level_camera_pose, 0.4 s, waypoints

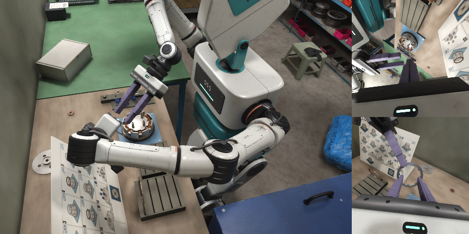R -147 638 574, -59 61 -53, -66 0 75, 48. L -174 629 506, 1 66 75, -59 61 -53, 1. Base. Camera 855, 3 74 67, 100 -5 0
R463659393441561447434500575048 L456657376501566575441561447001 B500500500

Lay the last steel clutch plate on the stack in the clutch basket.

R462660392441562448434500575048 L456657376501566575441561447000 B500499500
